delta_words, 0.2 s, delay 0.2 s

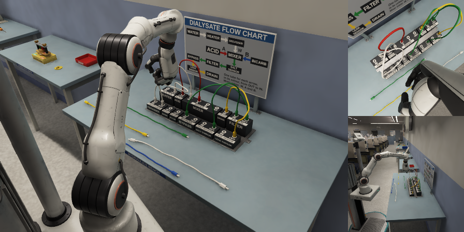R -126 585 1154, -71 62 33, 58 78 -23, 9, tips 24 45 155, 25 88 156, 9 62 105, -14 57 94, -30 55 85. Base. Camera 836, -3 57 82, 100 5 0

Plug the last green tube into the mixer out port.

R left 87 down 61 away 49 tipaway 10 ccw 20 tipright 18t500500500i500499501m500500500r500501499l500500500 B500500500
